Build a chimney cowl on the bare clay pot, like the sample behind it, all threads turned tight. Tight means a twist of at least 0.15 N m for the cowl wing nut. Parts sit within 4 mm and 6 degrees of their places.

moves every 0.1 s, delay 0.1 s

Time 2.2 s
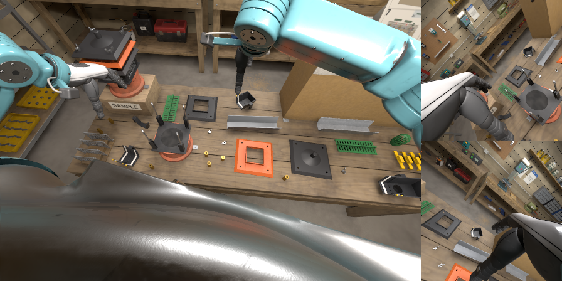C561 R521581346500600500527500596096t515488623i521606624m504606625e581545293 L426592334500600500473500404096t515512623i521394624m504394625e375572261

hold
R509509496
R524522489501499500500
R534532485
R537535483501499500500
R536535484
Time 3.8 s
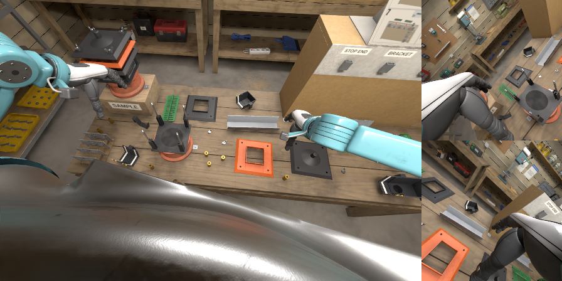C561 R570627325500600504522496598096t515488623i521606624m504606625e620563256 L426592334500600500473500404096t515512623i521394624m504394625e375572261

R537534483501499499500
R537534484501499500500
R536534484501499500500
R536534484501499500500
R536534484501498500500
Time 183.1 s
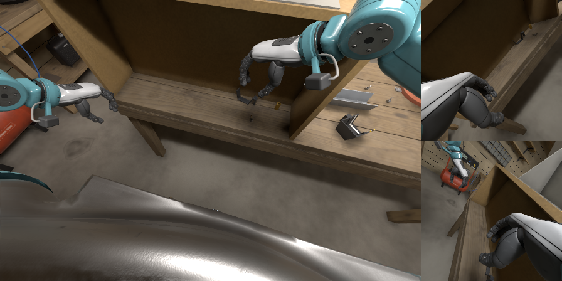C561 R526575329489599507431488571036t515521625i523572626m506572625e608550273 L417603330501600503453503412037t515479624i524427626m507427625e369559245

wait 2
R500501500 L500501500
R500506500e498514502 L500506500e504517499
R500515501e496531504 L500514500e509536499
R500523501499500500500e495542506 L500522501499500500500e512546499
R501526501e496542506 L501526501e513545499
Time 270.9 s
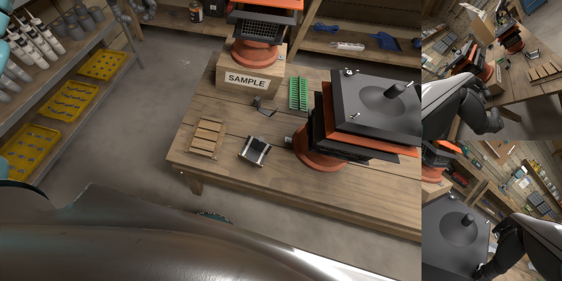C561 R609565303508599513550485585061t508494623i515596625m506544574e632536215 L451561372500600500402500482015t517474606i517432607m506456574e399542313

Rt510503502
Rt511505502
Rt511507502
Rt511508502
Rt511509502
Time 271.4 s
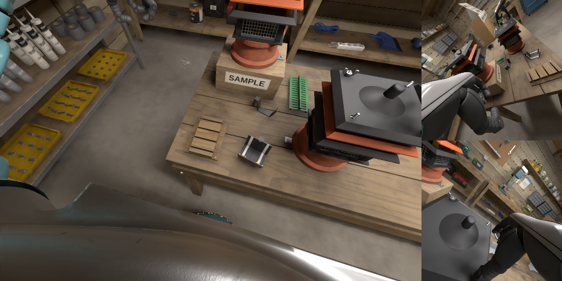C561 R608565304508599513549485586063t512492623i515596625m506544574e632535217 L451561372500600500402500482015t517474606i517432607m506456574e399542313

Rt510510502
Rt509511502
Rt507511502
R501495503t504512502
R502489502t499509501
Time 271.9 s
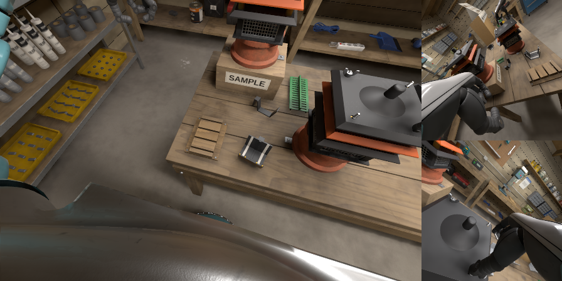C561 R608565305508599513550484585056t523499625i515596625m506544574e633535217 L451561372500600500402500482015t517474606i517432607m506456574e399542313

R500484495t496504501
R497483486t494496500
R495485478t494493499
R494488472t495493499
R495492476t497496499
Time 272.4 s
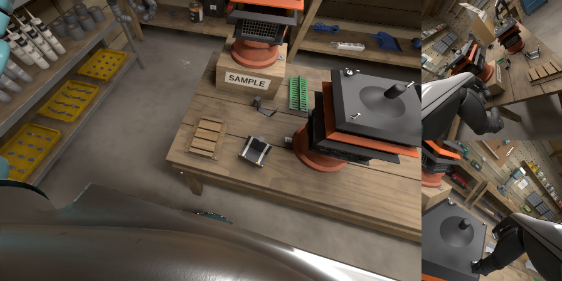C561 R607557298508599514550484585055t517500625i515596625m506544574e632533214 L451561372500600500402500482015t517474606i517432607m506456574e399542313

R497496488
hold
hold
hold
hold
hold
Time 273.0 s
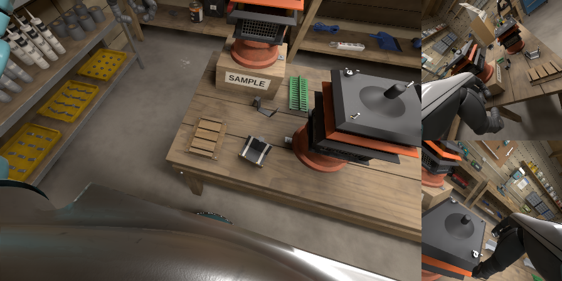C561 R606555294508599513550484585058t515497625i515596625m506544574e632533210 L451561372500600500402500482015t517474606i517432607m506456574e399542313

R501500500
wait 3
R501497498t500505500i500495500
R502494497500498500500t500508498i500489493
R502491498499491501500t500511492i500489491
R501490500498482501500t500511486i501489484
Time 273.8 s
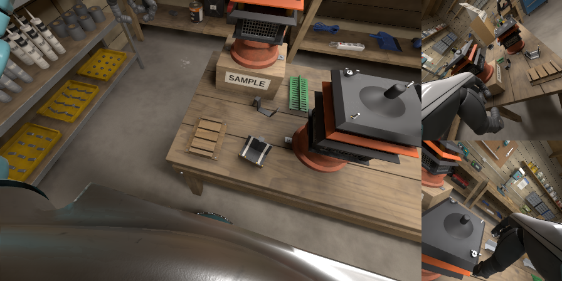C561 R606554293508599514549484586051t515501624i515590625m506544574e632533209 L451561372500600500402500482015t517474606i517432607m506456574e399542313

R500492501497470501500t500511484i501490487
R500497501496460501500t501510489i501490492
R500501501496453501500t501513494i501490497
R500502502496450500500i501490500
R500504503496449499500t501511499i501489500
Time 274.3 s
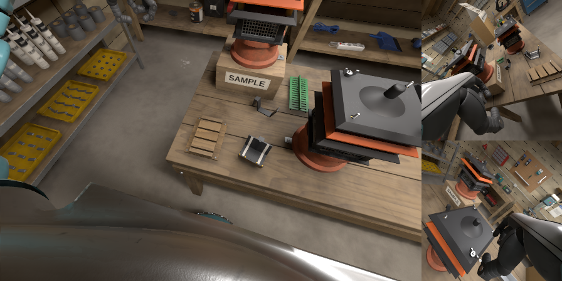C561 R606551293499600509494491599024t516519607i516573608m506544574e631534202 L451561372500600500402500482015t517474606i517432607m506456574e399542313

R499505502496448498500i501495500
R498505502497447497500i501495500e504498538
R498505502498447497500t500503500i500499500e502495542
R498506501499448497500t500499498i501493497m500500499e499496544
R499506501499449498500t500497500i500499500m499500500
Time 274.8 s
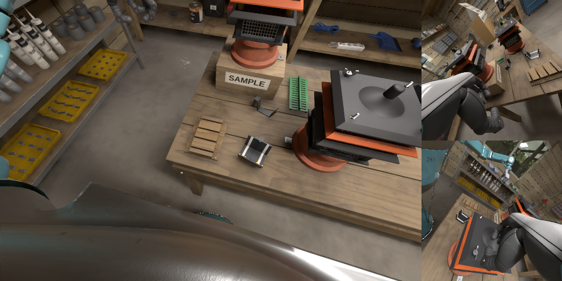C561 R606554294498600501416497554008t517530607i518563608m506544574e632533218 L451561372500600500402500482015t517474606i517432607m506456574e399542313

R500507501500451498500t500501500i500499500m500500501
R500507500500455499500t501507498i501495498m500500499
R500507500500461499500t501501500i500501500m501500500
R499507501500466499500t500501500e492490523
R500508500500473499500m500500501e494481513
